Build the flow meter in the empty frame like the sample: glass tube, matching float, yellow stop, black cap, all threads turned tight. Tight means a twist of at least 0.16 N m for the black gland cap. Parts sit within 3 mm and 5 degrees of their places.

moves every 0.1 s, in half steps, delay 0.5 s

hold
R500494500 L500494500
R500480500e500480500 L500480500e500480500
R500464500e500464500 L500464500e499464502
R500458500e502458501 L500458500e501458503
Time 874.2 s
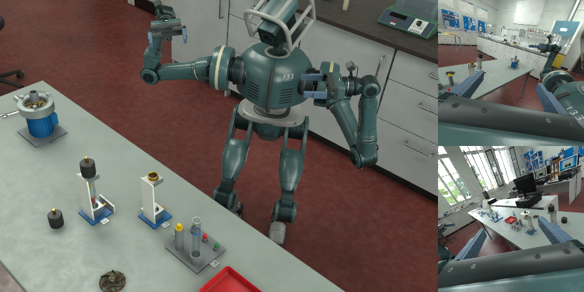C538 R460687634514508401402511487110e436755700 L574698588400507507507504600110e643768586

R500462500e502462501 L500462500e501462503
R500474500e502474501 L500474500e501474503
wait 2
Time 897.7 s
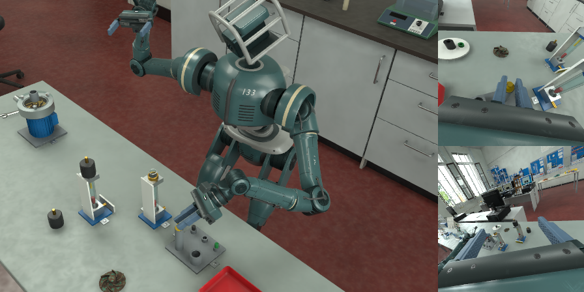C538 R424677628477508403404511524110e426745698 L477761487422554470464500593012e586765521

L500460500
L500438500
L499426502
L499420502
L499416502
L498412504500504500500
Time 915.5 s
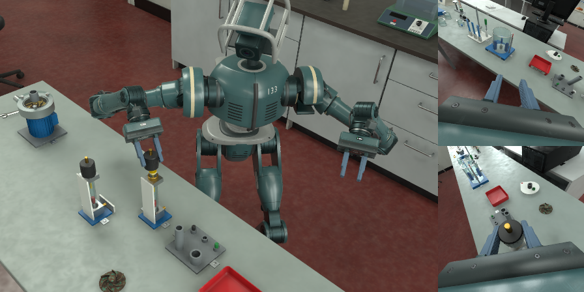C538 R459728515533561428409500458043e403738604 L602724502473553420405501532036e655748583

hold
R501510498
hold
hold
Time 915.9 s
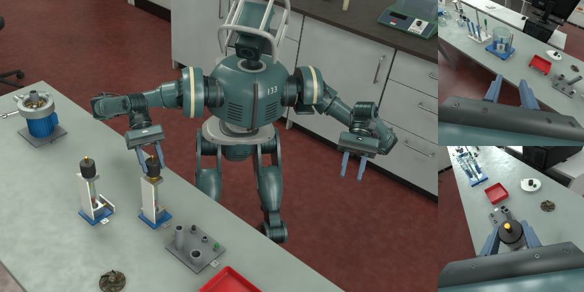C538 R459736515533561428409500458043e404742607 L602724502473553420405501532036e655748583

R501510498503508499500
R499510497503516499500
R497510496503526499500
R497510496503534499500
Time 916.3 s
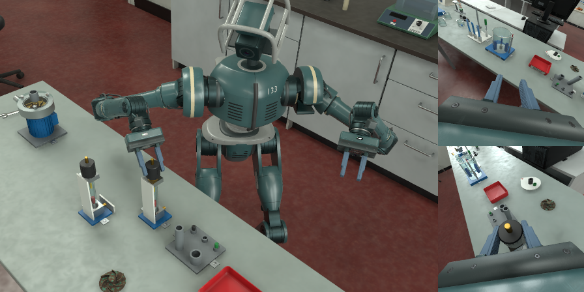C538 R459737515533561428409499458043e404743608 L602724502473553420405501532036e655748583

R496510495504536500500
R496510495503534499500
R497510496503530499500
R497510496503524499500
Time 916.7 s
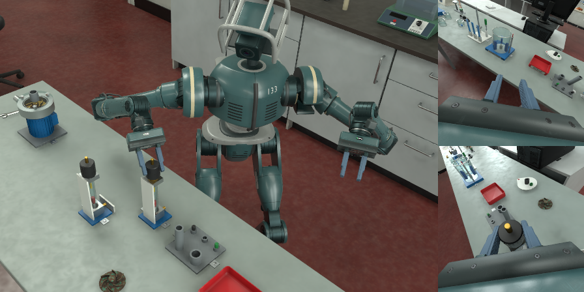C538 R458737515525560424405500469043e403741607 L602724502473553420405501532036e655748583

hold
R500510496503504499500
hold
hold
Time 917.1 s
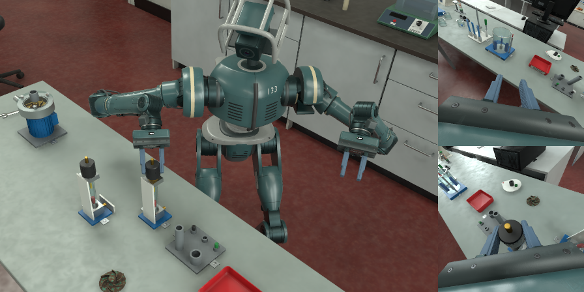C538 R457736515506560420400500493043e402734603 L602724502473553419405501532036e655748583

R500510496503500499517
hold
hold
hold
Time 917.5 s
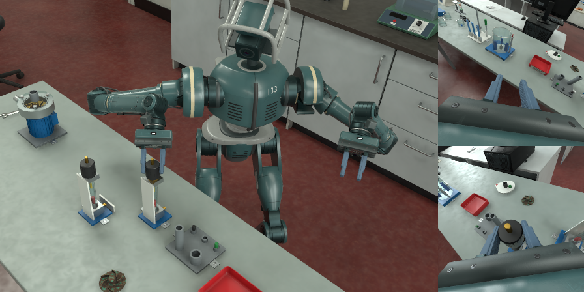C538 R457736515501560420400500498043e402732602 L602724502473553419405501532036e655748583

hold
R500500500506498501500
R501500503514494503500
R500500504521490507500
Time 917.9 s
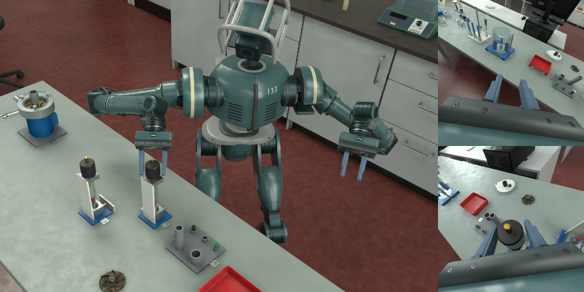C538 R457738514501561421400500498060e402732602 L602724502473553420405501532036e655748583

R500502504527488508500
R500502504532486508500
R502500505533484507500
R501500507535484508500
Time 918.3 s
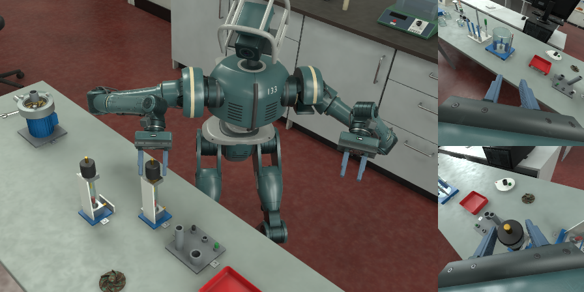C538 R457738514502565424400499496060e402730601 L602724502473553420405501532036e655748583

R499502506535484508500
R499502506535486508500
R499500506534486509500
R499500506532484508500e517456468
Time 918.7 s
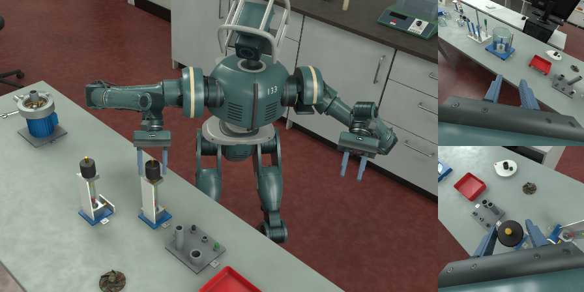C538 R457738515505580441401496485060e402720596 L602724502473553420405501532036e655748583

R499500506533484507500
R499500506535486508500
R499498506532486508500
R499498506530486507500
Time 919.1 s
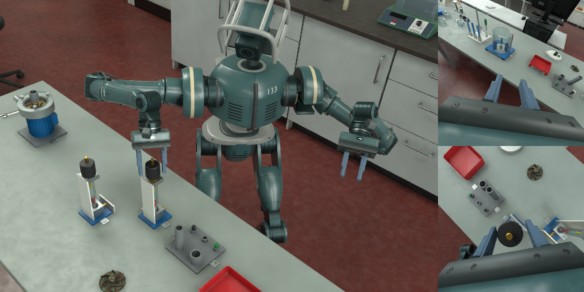C538 R457738517505593464404495473060e405707590 L602724502473553420405501532036e655748583

R497498505526484507500
R498500504515468506500
R500500500504448502500
R498500499501422498500e497510496
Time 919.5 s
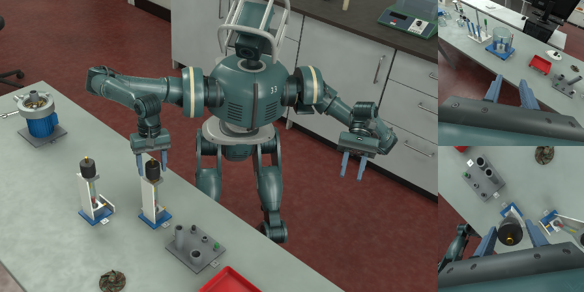C538 R457738518503599488408498462060e410698583 L602724502473553420405501532036e655748583

R498500499499400497500
R500500500498392499500
R500500500498390499500
R500500500500390500500e497510496
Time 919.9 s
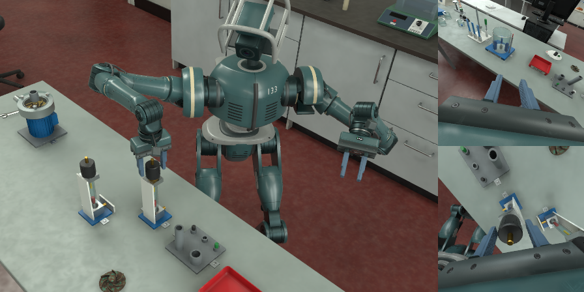C538 R457738519499600500420500440060e413694579 L602724502473553420405501532036e655748583

R500500500500390500500
R500500500501388498500
R500500500499390497500
R500502500499390497500e497512496
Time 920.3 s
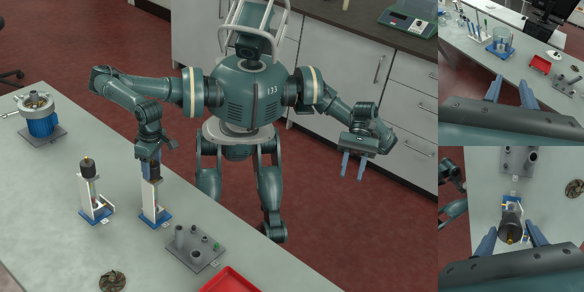C538 R457738519500600500483500401060e413696578 L602724502473553420405501532036e655748583

R500502500500394500500
R500500500500410500500
R500498500500432500500
R500500500500462500500
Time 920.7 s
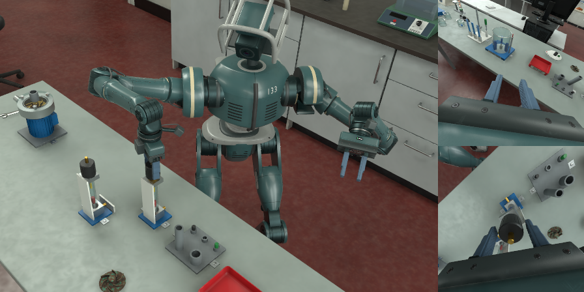C538 R457738519500600500560500420060e412698578 L602724502473553420405501532036e655748583

hold
hold
R500500500500500500473
hold
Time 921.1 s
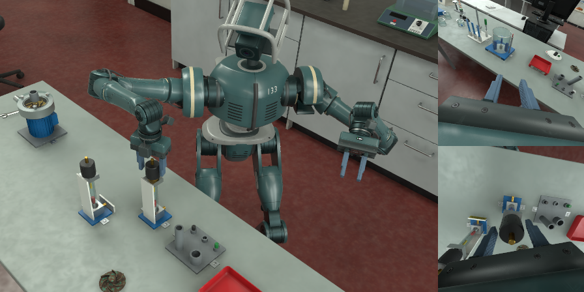C538 R457738519500600500596500474060e412699577 L602724502473553420405501532036e655748583

hold
hold
hold
hold
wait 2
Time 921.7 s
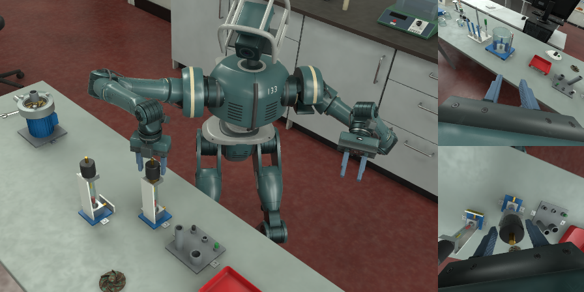C538 R457738519500600500598500480060e412699577 L602724502473553420405501532036e655748583

hold
hold
R497498501500526500500
R497500501500554500500e498506499
